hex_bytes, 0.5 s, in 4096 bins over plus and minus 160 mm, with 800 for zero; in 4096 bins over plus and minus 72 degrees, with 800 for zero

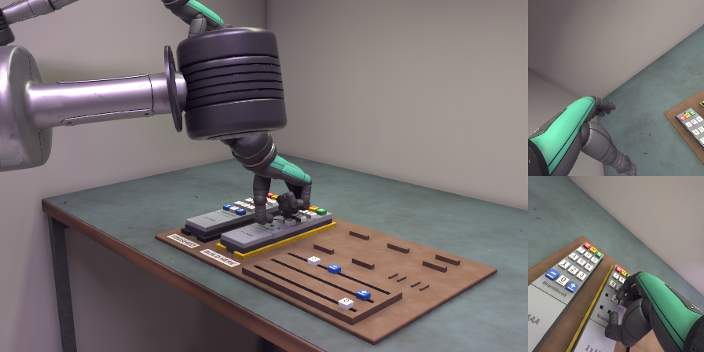R 22 341 952, 0 100 2, 74 -1 67, 13, tips 17 27 106, 17 65 108, 7 44 74, -10 40 66, -22 39 59. L -110 98 1189, 0 100 0, -71 0 -70, 96, tips 15 12 123, 21 -106 124, 4 -106 125, -13 -107 122, -28 -104 102. Base. Camera 378, 0 26 96, 100 1 0

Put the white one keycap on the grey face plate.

3A065378A800800800D5480080080080C7D47D7800800800800800800800800800800800800800800800000800800800800800800800800800800800800800800800800801800
